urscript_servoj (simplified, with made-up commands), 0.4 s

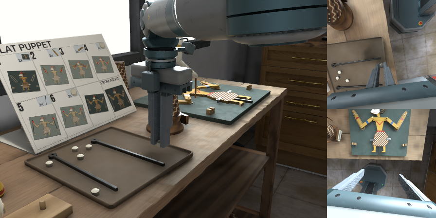R joints 106 33 -79 129 -67 97 -82, 416 -112 286, 0 0 -100, 0 -100 0, 128. L joints 89 87 -96 121 86 -83 -52, 428 503 79, 1 0 -100, -100 -6 -1, 15. Torso joints 618. Base. Camera -6 1007 365, 61 -73 -31, -77 -64 0
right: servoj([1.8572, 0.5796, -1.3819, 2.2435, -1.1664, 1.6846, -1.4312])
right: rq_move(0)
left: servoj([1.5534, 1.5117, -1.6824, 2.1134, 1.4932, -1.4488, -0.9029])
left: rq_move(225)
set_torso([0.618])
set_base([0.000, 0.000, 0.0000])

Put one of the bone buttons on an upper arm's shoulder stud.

right: servoj([1.8570, 0.5789, -1.3822, 2.2426, -1.1669, 1.6847, -1.4314])
left: servoj([1.5489, 1.4871, -1.6379, 2.3824, 1.4981, -1.5046, -0.6127])
left: rq_move(255)
set_base([0.000, 0.000, 0.0002])
